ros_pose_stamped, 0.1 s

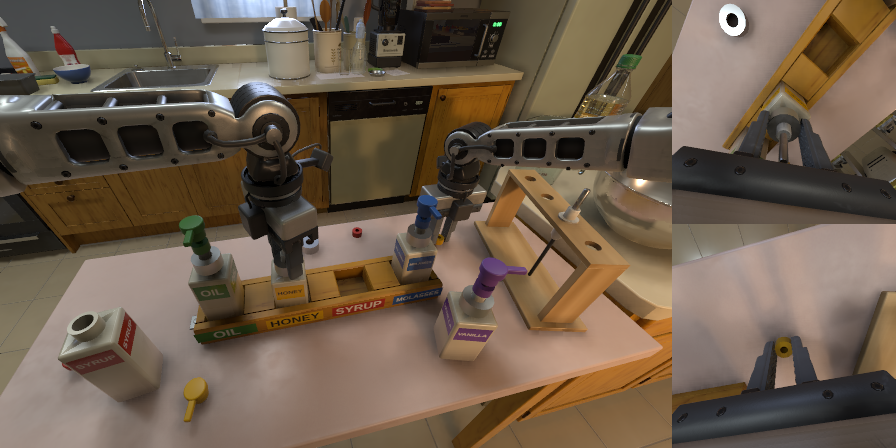R 511 -327 17, 0 0 -100, 1 -100 0, 20. L 417 -5 114, 0 0 -100, -90 -43 0, 37. Base. Camera 123 -18 424, 75 -16 -64, -21 -98 0
right_pose: {position: {x: 0.5107, y: -0.3266, z: 0.0174}, orientation: {x: -1.000, y: -0.007, z: 0.002, w: 0.001}}
right_gripper: {position: 0.0199}
left_pose: {position: {x: 0.4170, y: -0.0051, z: 0.1135}, orientation: {x: -0.845, y: 0.535, z: -0.001, w: 0.002}}
left_gripper: {position: 0.0372}
base: {forward: 0.0000, left: 0.0000, turn_left: 0.000}

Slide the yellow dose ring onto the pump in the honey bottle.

right_pose: {position: {x: 0.5106, y: -0.3265, z: 0.0177}, orientation: {x: -1.000, y: -0.008, z: 0.002, w: 0.001}}
right_gripper: {position: 0.0168}
left_pose: {position: {x: 0.4166, y: -0.0050, z: 0.1136}, orientation: {x: -0.825, y: 0.565, z: -0.001, w: 0.002}}
left_gripper: {position: 0.0269}
